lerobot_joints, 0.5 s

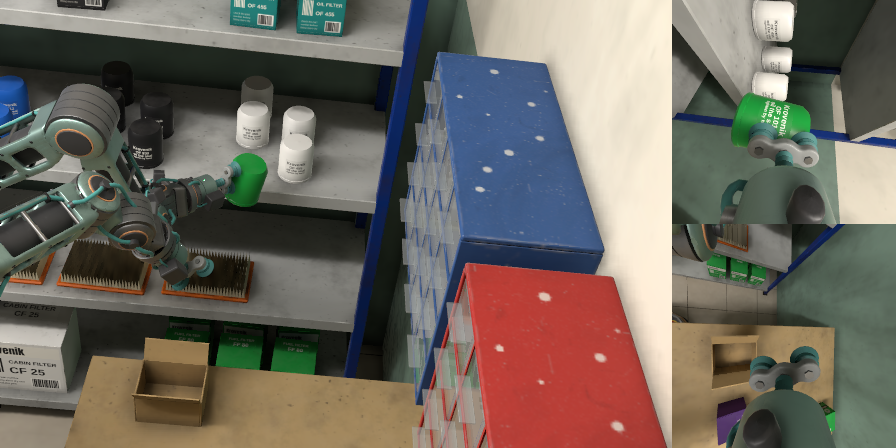R joints 145 4 61 99 40 -20 86, 532 69 303, 44 32 -84, 82 25 52, 40. L joints 134 -11 -5 125 64 34 -26, 560 433 228, 68 73 -11, 21 -4 98, 0. Torso joints 620. Camera 682 -951 1324, 5 76 -65, 99 2 11
{"right_j1.pos": 145.1, "right_j2.pos": 4.2, "right_j3.pos": 61.4, "right_j4.pos": 99.0, "right_j5.pos": 40.2, "right_j6.pos": -20.4, "right_j7.pos": 86.4, "right_grip.pos": 100, "left_j1.pos": 134.2, "left_j2.pos": -11.4, "left_j3.pos": -4.6, "left_j4.pos": 124.9, "left_j5.pos": 64.1, "left_j6.pos": 34.2, "left_j7.pos": -25.9, "left_grip.pos": 0, "t1.pos": 620.3}

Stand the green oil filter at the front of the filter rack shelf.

{"right_j1.pos": 145.1, "right_j2.pos": 4.2, "right_j3.pos": 61.5, "right_j4.pos": 99.1, "right_j5.pos": 40.2, "right_j6.pos": -20.3, "right_j7.pos": 86.5, "right_grip.pos": 100, "left_j1.pos": 122.2, "left_j2.pos": -9.7, "left_j3.pos": -13.7, "left_j4.pos": 122.6, "left_j5.pos": 73.3, "left_j6.pos": 25.6, "left_j7.pos": -4.1, "left_grip.pos": 0, "t1.pos": 620.8}
